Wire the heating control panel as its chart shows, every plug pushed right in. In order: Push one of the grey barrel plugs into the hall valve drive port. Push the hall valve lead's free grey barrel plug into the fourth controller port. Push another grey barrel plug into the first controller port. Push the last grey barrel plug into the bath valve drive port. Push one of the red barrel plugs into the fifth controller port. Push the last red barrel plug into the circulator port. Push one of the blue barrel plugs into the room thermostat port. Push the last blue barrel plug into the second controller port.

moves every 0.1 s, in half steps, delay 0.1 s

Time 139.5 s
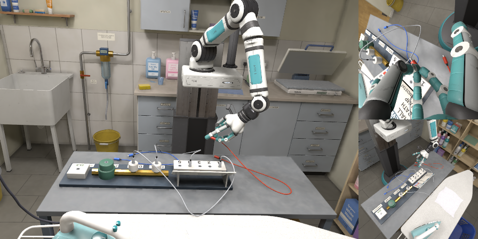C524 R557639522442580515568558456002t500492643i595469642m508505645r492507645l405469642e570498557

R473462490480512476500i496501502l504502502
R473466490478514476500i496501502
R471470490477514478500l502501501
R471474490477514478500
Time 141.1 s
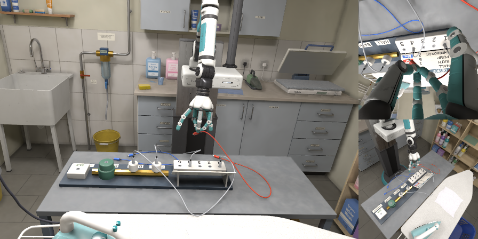C524 R532627508497593464546469417001t500493643i590471645m507505645r492506645l411471645e537478576

R465516485477518480500
R465520487477518480500
R465526487477518480500
R467532486477518482500
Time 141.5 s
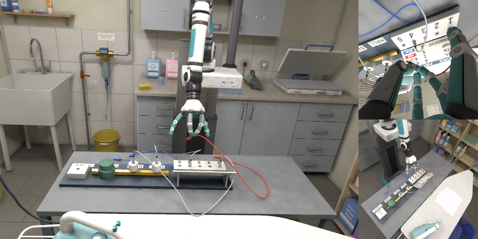C524 R525631504504585448528449419001t500493643i590471645m507505645r493507645l411471645e529483570

R467538486477518482500
R469546488477518480500
R473552490477518480500
R476556492479516482500
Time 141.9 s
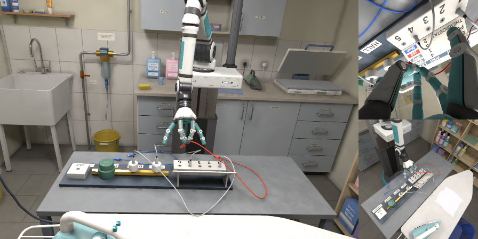C524 R518640500508575434509433426001t500493643i590471645m507505645r493507645l411471645e518496557

R482558495483512485500
R490546497489508489500
R496528502492506493500t500501499
R500512502
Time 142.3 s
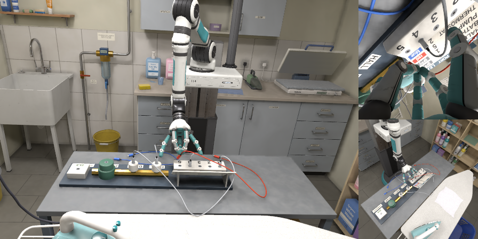C524 R515651498509566425496425433001t500493643i590471645m507505645r493507645l411471645e511509549

R500502502
hold
Rt500501500
hold
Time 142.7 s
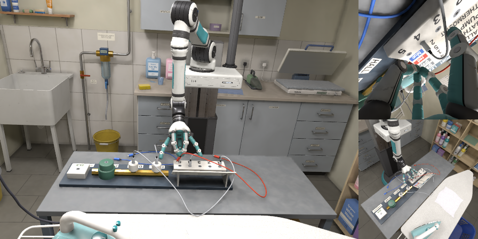C524 R515652498509565425495425434001t500493643i590471645m507505645r493507645l411471645e511510548

hold
hold
R500498500
hold
hold
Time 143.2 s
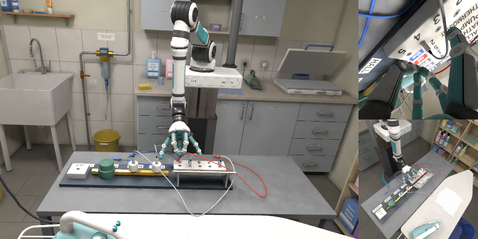C524 R515652498509565425495425434001t500493643i590471645m507505645r493507646l411471645e511510548

hold
R502500502494500494500
R502500502491498485500
R500500500489498481500
R500502500489498481500
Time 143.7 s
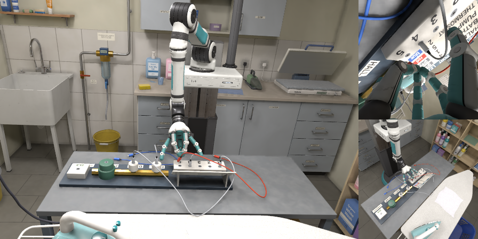C524 R515652498514561422490423437001t500493643i590471645m507505645r493507646l411471645e507513548

R500506502489498483500
R500506500489498483500
R502508500489498481500
R502510500489498483500
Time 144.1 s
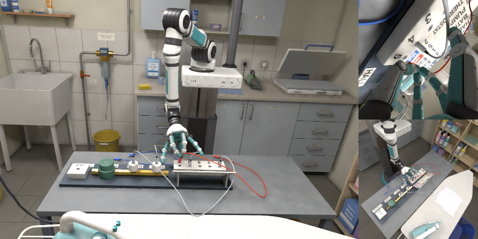C524 R516654497522553418480420443001t500493643i590471645m507505645r493507646l411471645e500520548

R500506502493498489500
hold
hold
hold
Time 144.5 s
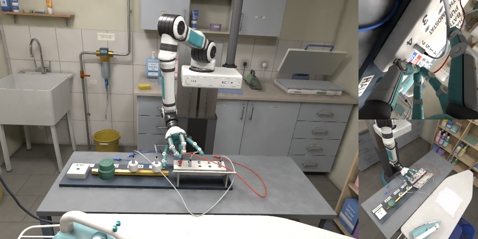C524 R516655497527548416475419446001t500493643i590471645m507505645r493507646l411471645e498523547

R500500502
R500504500
R500506500
R500504502502500502500
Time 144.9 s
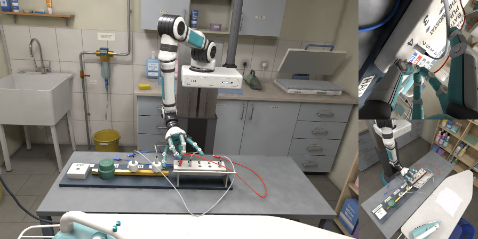C524 R516656497527548416475419446001t500493643i590471645m507505645r493507646l411471645e498524547

R500502504507500511500
R498500506513498519500
R498500506514496523500
R500500506516496525500
